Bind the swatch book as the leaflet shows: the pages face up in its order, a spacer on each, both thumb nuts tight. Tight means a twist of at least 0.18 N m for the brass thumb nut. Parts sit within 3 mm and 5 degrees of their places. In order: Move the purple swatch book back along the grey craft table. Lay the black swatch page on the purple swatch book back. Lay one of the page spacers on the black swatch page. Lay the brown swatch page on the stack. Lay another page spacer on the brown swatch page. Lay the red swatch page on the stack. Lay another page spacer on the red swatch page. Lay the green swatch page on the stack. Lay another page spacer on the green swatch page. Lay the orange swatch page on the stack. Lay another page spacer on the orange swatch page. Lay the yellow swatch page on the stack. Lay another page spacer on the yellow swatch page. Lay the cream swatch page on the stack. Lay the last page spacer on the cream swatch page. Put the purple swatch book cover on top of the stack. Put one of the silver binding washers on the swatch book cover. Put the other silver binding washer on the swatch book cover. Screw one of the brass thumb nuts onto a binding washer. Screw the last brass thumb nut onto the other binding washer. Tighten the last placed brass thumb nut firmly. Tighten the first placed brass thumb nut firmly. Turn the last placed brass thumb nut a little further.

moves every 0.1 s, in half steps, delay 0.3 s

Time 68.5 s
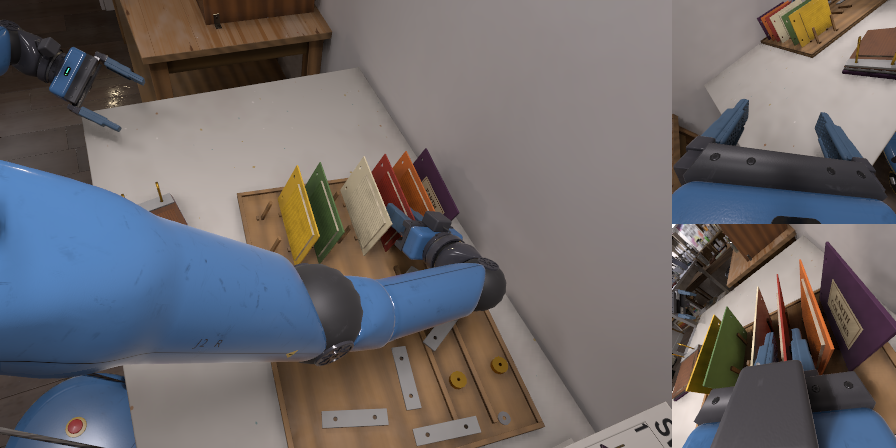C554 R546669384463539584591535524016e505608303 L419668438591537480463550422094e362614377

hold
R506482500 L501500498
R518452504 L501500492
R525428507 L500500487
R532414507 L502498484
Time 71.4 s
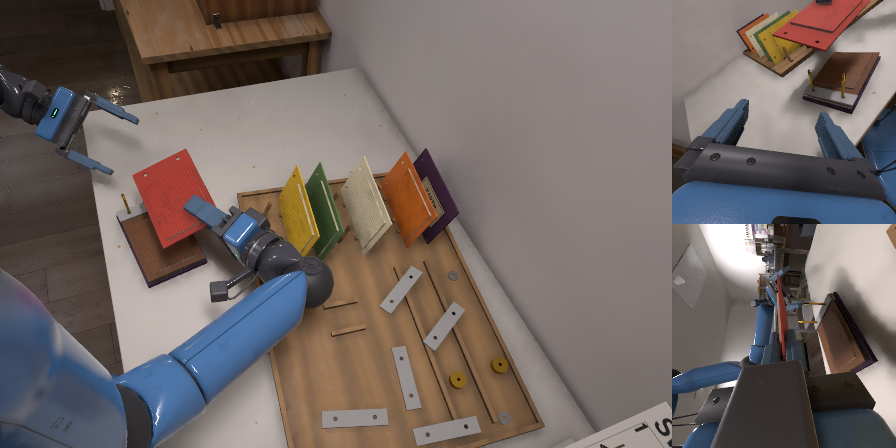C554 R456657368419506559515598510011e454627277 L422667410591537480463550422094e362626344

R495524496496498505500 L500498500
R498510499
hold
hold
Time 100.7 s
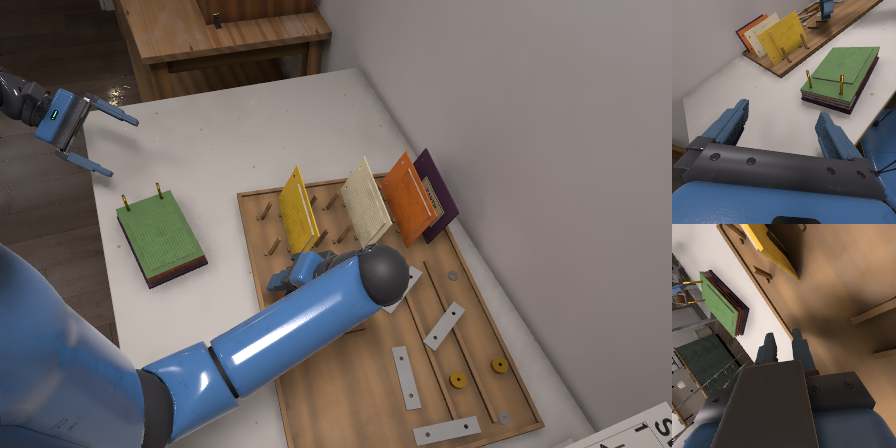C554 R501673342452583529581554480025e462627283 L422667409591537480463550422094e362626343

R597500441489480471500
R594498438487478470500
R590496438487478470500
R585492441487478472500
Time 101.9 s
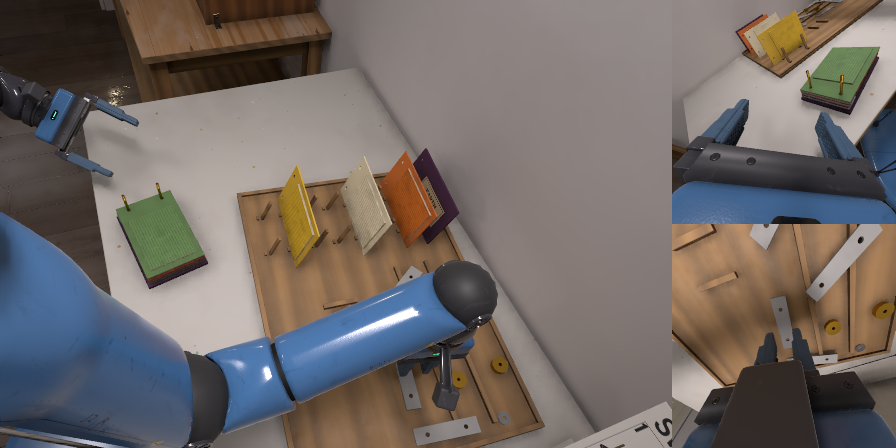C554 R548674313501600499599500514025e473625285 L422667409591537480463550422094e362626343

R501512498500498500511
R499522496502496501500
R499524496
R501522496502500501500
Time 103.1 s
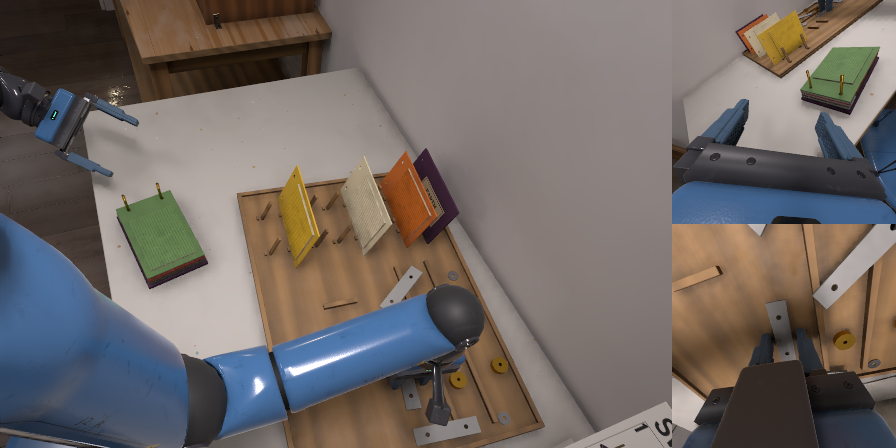C554 R548685312500600500599500515036e473625285 L422667409591537480463550422094e362626343

R498498499500498500464
hold
R500500500
hold
hold
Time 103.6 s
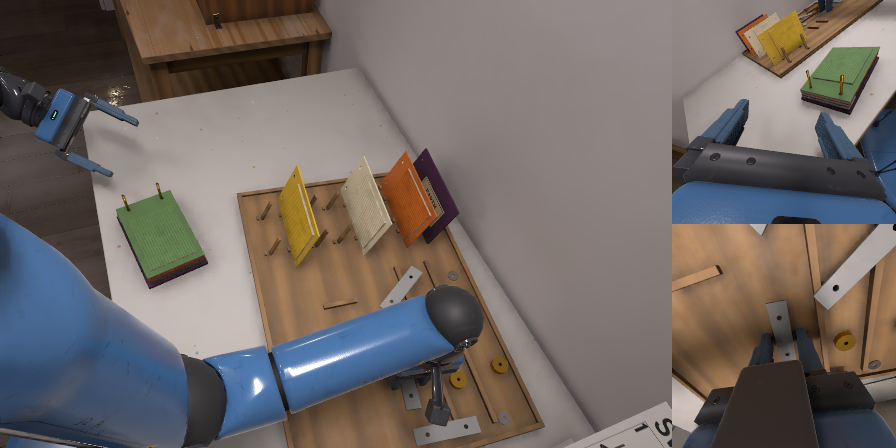C554 R548685312500600500599500516036e473625285 L422667409591537480463550422094e362626343

hold
R499486502500502500500
R499462504502504501500
R490454518506510502500
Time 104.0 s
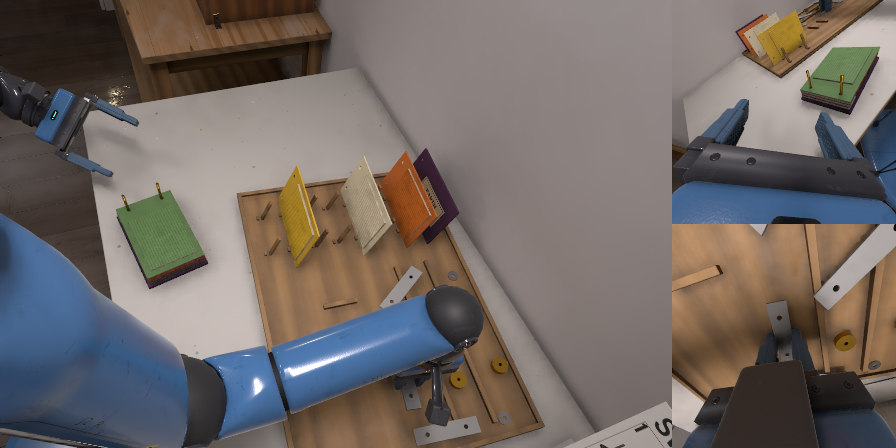C554 R548685312500600500599500516023e473625285 L422667409591537480463550422094e362626343

R473466541511522504500
R458474564515528505500
R451474580516528508500
R445472584514526507500
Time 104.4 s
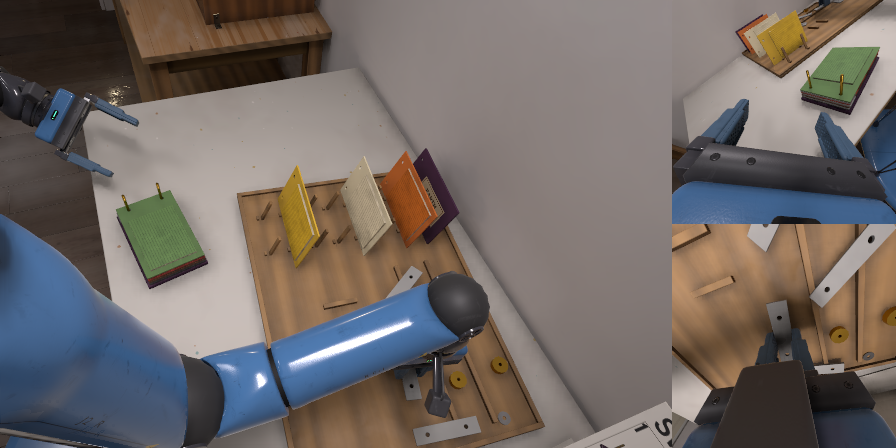C554 R545677316499600504600501507023e472625285 L422667409591537480463550422094e362626343

R443466584512524508500
R444462582509524510500
R443458577507522509500
R442454573504520508500
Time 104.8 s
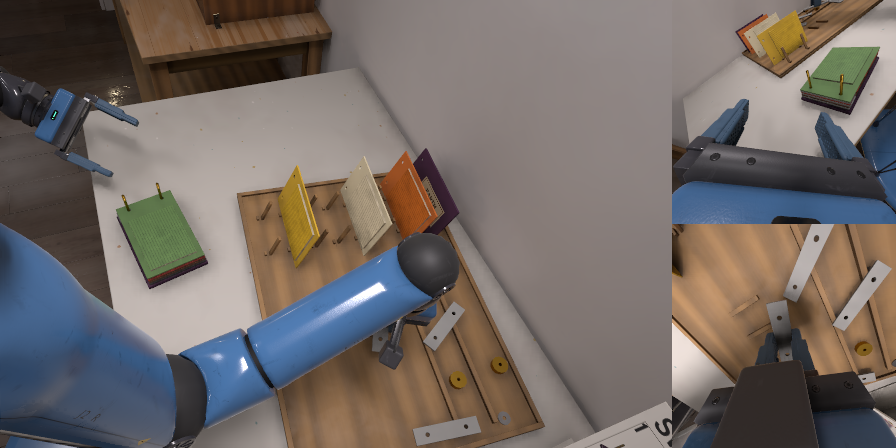C554 R535672332497599514599505489023e468626285 L422667409591537480463550422094e362626343

R439452570502520507500
R434454566502520507500
R429458564500518506500
R422470559496518505500
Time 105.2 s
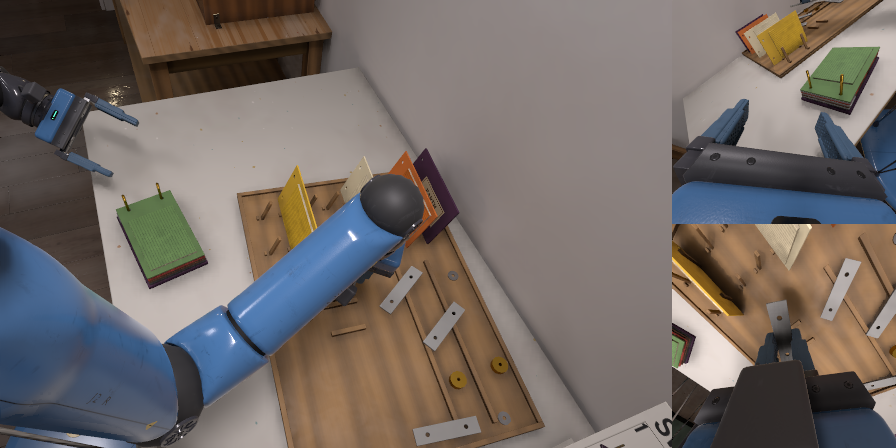C554 R521661351494598518595512470023e467625289 L422667409591537480463550422094e362626343

R416488553495518502500
R411502547495518502500
R410512545495518502500
R409516542493518502500
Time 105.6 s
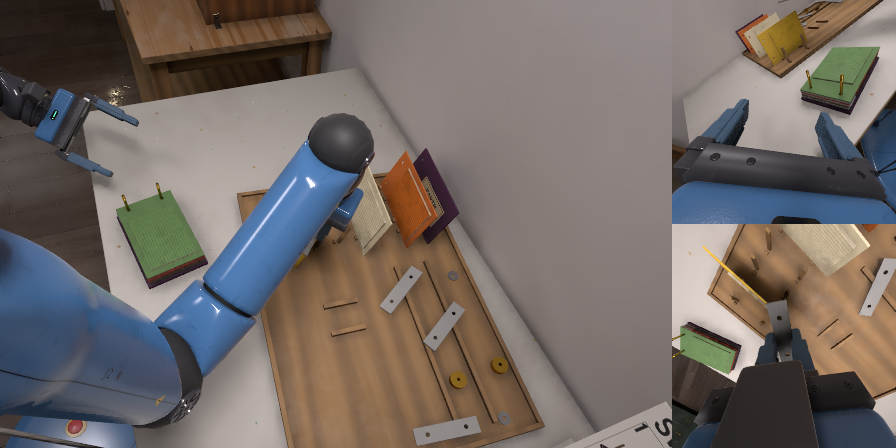C554 R503654364494598517589513457023e465625293 L422667409591537480463550422094e362626343

R408518540493518502500
R407518535494520500500
R404518532494520500500
R403516527494520500500
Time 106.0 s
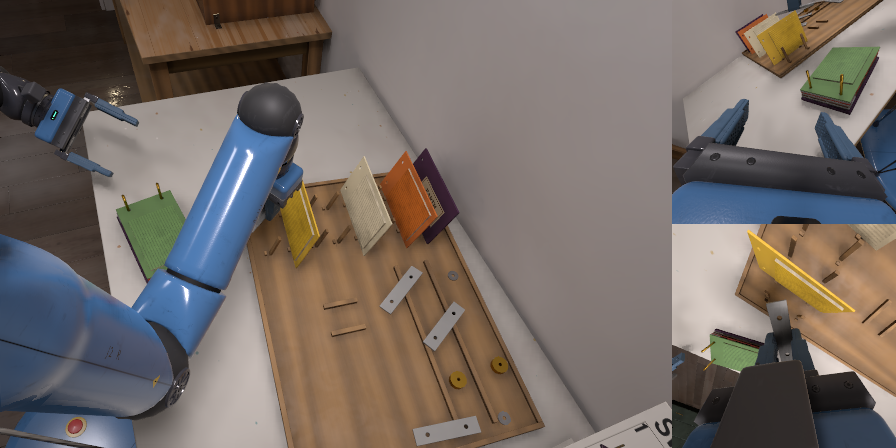C554 R485657372495599513583511445023e462625294 L422667409591537480463550422094e362626343

R402514525494520500500
R402510520494520500500
R401508516494522500500
R405504511492526499500
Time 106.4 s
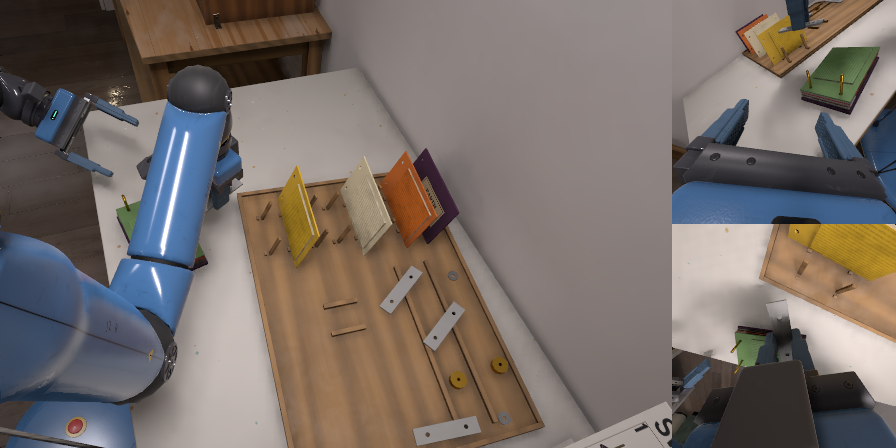C554 R464661379498600508573507432023e458625297 L422667409591537480463550422094e362626343

R413502507492528499500
R435506505494524500500
R468516499497514501500
R492518499499506502500
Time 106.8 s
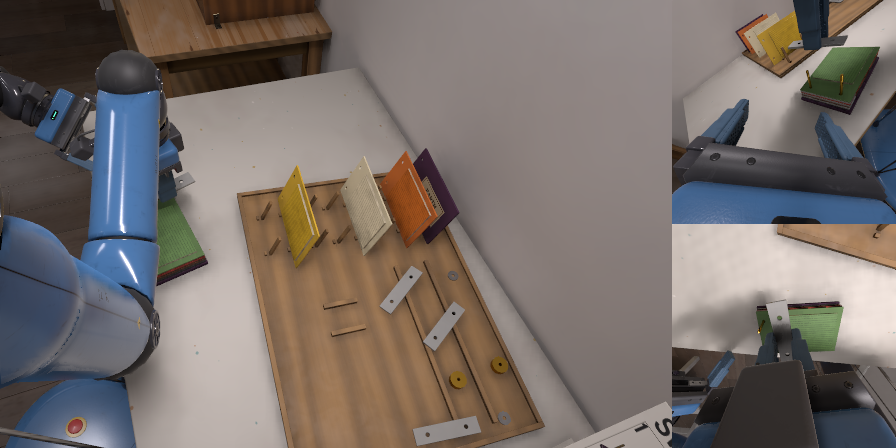C554 R440663382500600501557501418023e451623305 L422667409591537480463550422094e362626343

hold
hold
hold
hold
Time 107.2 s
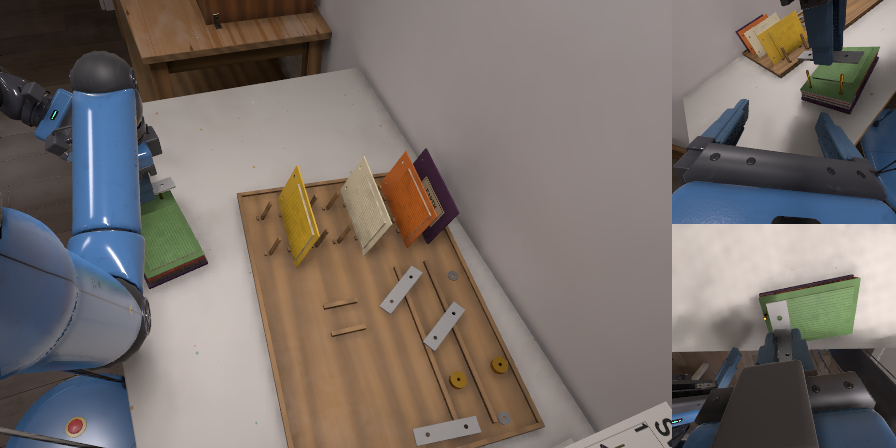C554 R436666382500600500552500414023e450623305 L422667409591537480463550422094e362626343

hold
hold
hold
hold
hold
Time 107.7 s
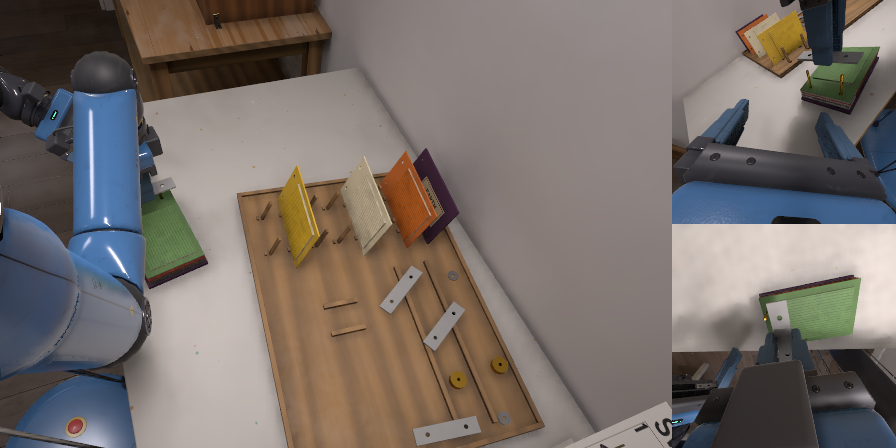C554 R436666382500600500552500414023e450623305 L422667409591537480463550422094e362626343

R490502511
R483506519
R483508519
R488510515
R495510509
R497510501
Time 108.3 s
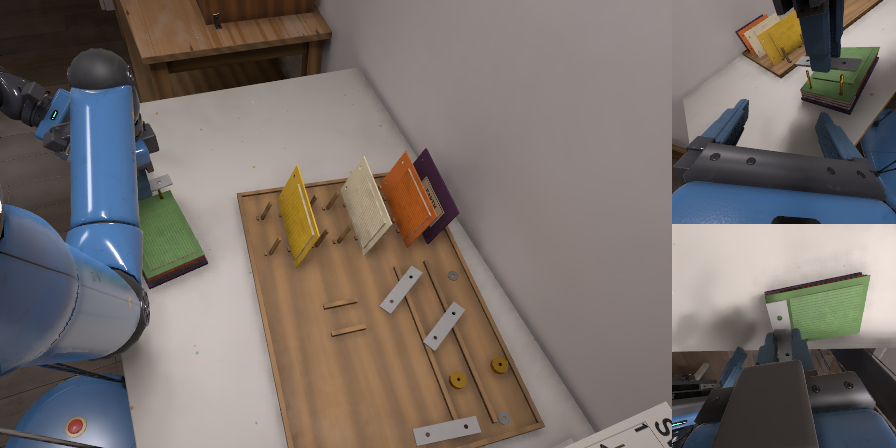C554 R433667386500600500552500414023e449622309 L422667409591537480463550422094e362626343

R501510498
R501510498
R500508500
R500506500
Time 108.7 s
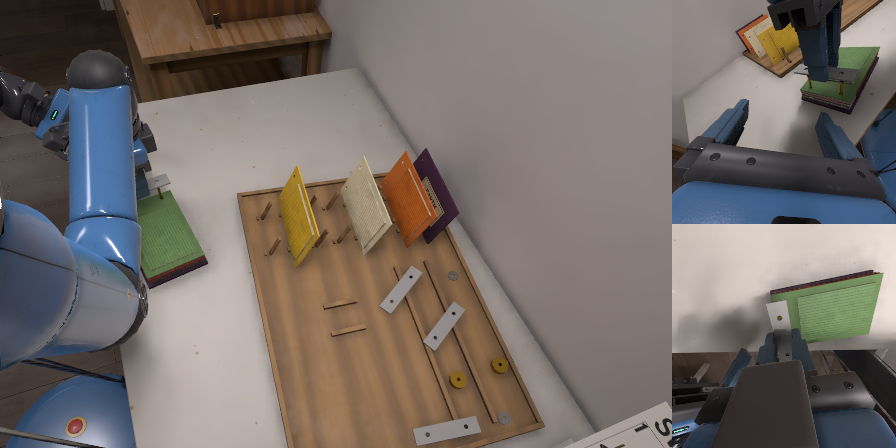C554 R433669387500600500552500414023e449621309 L422667409591537480463550422094e362626343

hold
hold
hold
R500514500
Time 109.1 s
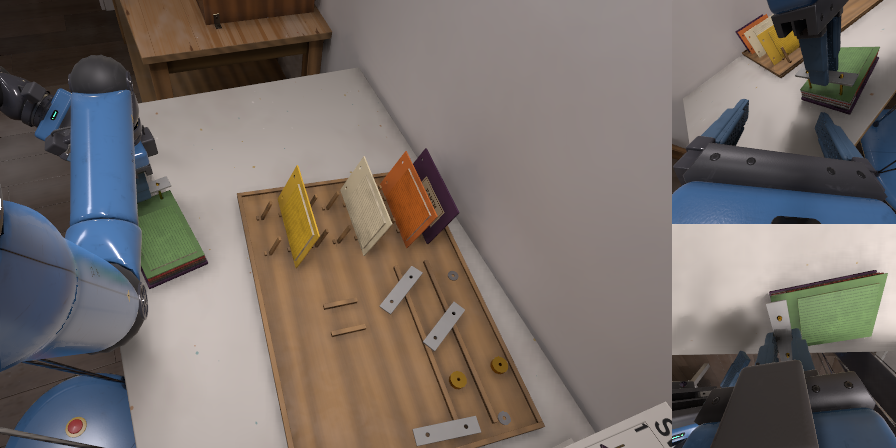C554 R433671387500600500552500414023e449621309 L422667409591537480463550422094e362626343

R500530500
R500534500
R500530500
R500518500
hold
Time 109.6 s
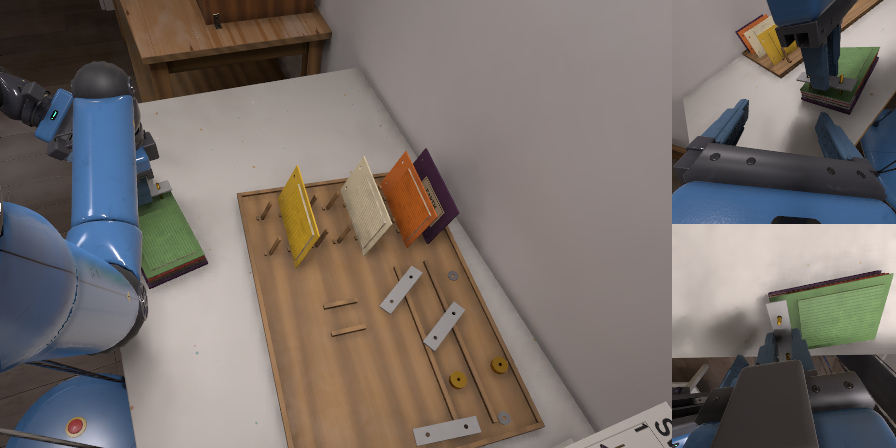C554 R433674387500600500552500414023e449621309 L422667409591537480463550422094e362626343

hold
hold
R501500498499498502515
R500500500499498502509
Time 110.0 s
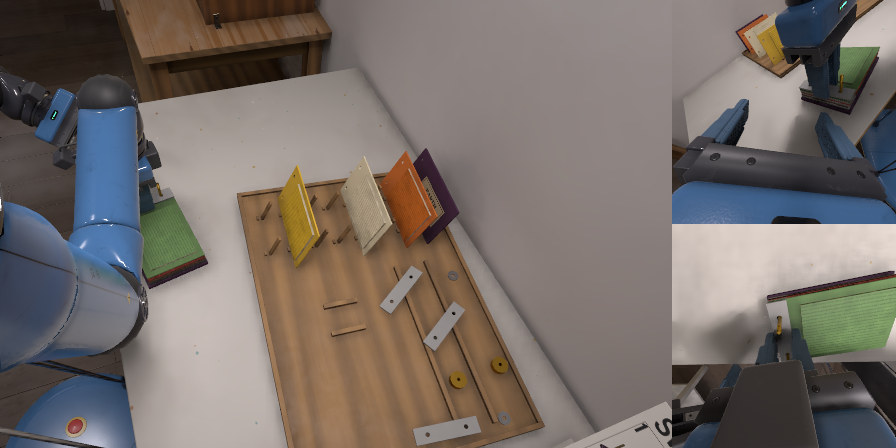C554 R433678387500600500552500414023e449622308 L422667409591537480463550422094e362626343

R500498500500500500500
hold
hold
hold
R500482500 L500498500
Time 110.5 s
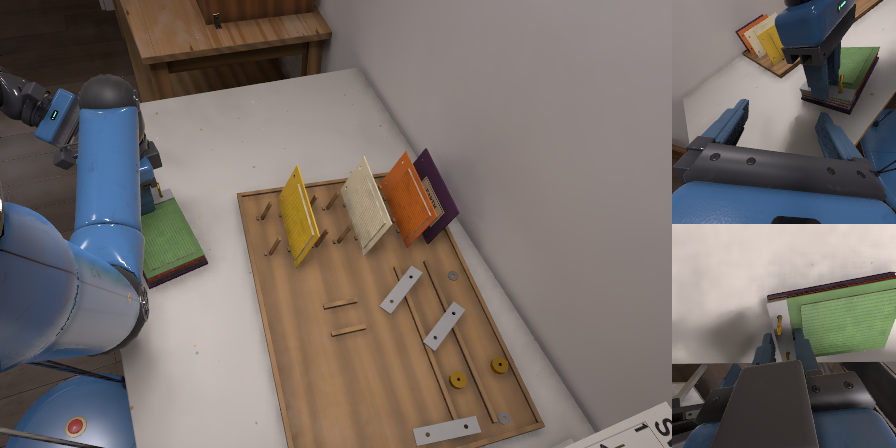C554 R433678387499600500552500415032e449622308 L422667409591537480463550422094e362626343

R500452500 L500494500
R507438505505496504500 L500492500
R522446510512490508500 L500490500497498501500
R545460518517484512500 L500488500
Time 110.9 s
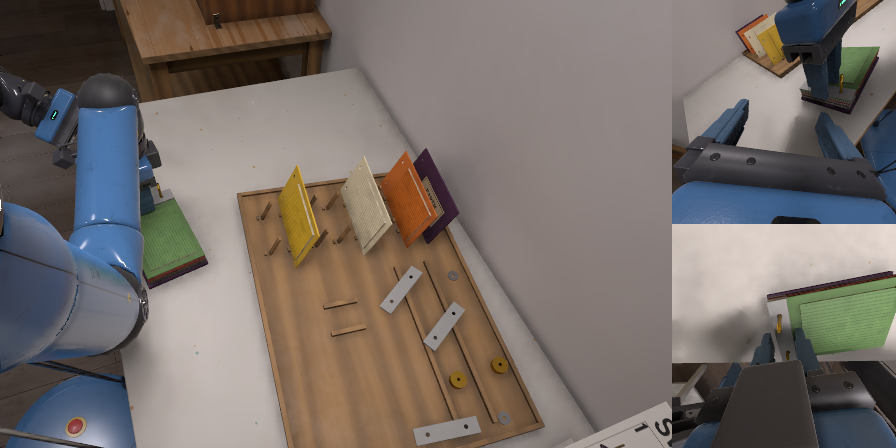C554 R433675387499600500552500415032e449621309 L422667409591537480463550422094e362626343

R569470526521480514500 L500484500
R587476529523480514500 L500482500497498501500
R594476529523480514500 L499482502496498501500
R596474528523480512500 L499482502
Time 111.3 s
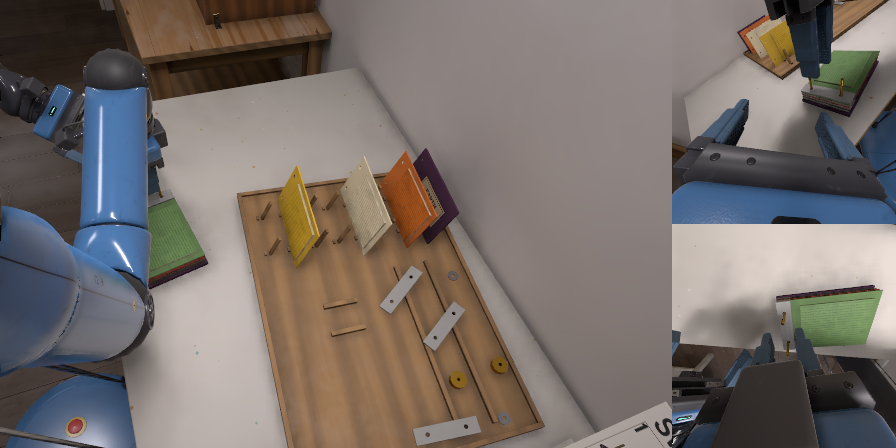C554 R440664390492599510559513421032e453623306 L422665409591537481463549421094e362626343

R595472525526482511500 L499480502497498501500
R596472521526482511500 L499480502
R597470515526482509500 L499484502
R598468511526484509500 L499486502498500499500
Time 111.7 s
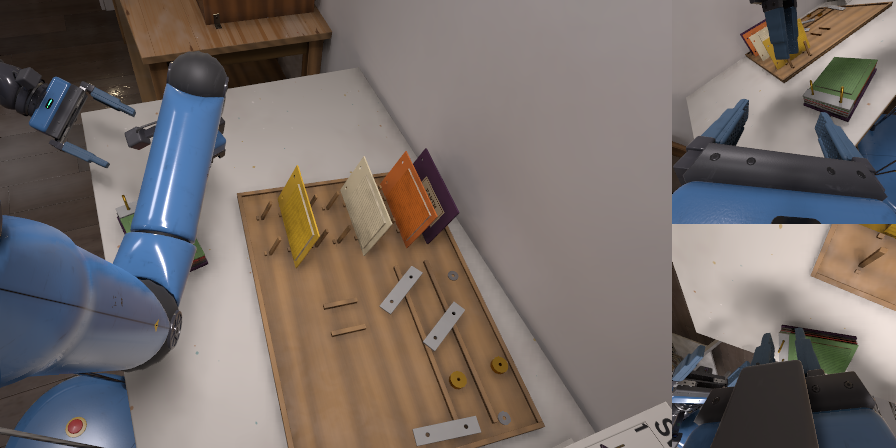C554 R461659396478594525568533435032e461623305 L422661410591537481464547419094e362626342

R597468507526484509500 L500486500
R596466504529482508500 L500486500497498501500
R594466499530484506500 L500488500
R594462493530486504500 L500492500
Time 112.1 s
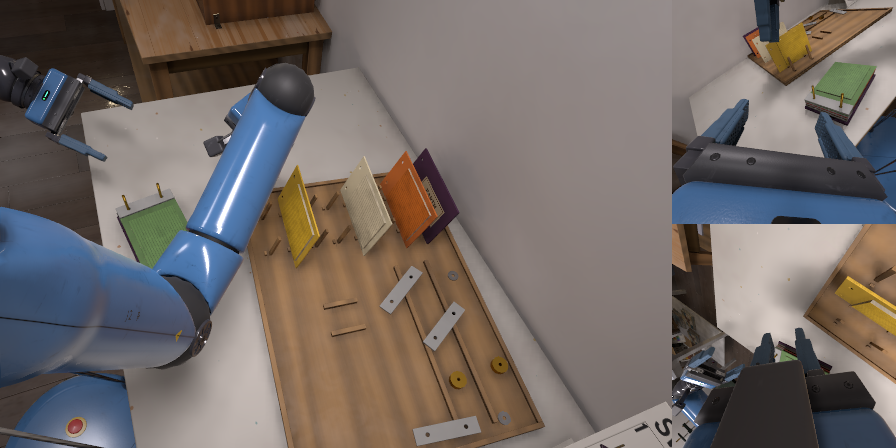C554 R480653399468587538572548450032e467622306 L421657410591538481464545418094e362626342

R594460486531484502500 L500492500
R593458482532486501500
R592458479530488500500 L500496500
R581462480524490498500 L500496500
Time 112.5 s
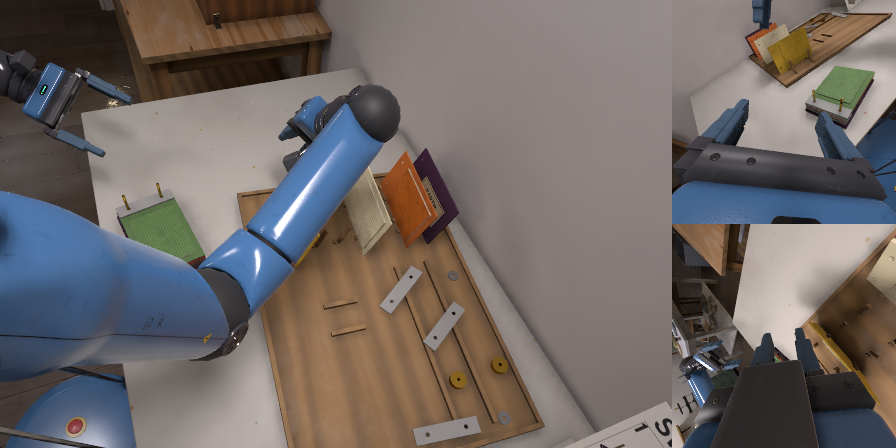C554 R504644399457572553574562476032e481618307 L421655410591538481465544418094e361626342

R561472483518492496500
R536484489511496498500 L500500500498500499500
R512492496
hold
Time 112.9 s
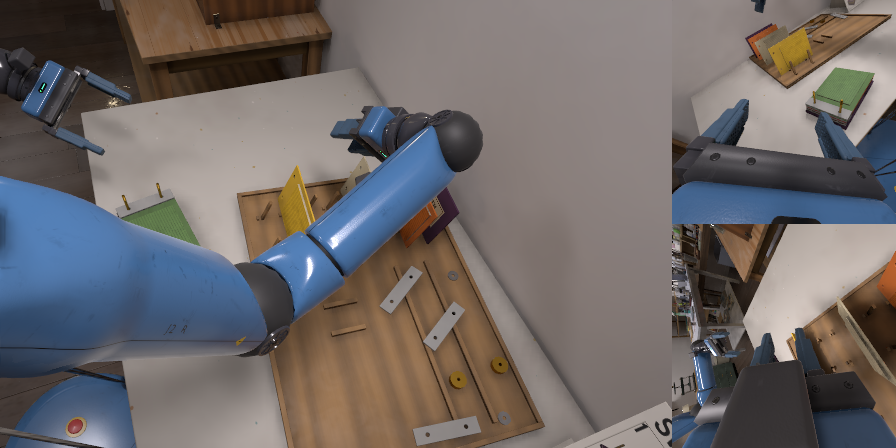C554 R523635394452560563576565496032e491614307 L422654410591538481465544418094e361626342

hold
hold
hold
L500500500
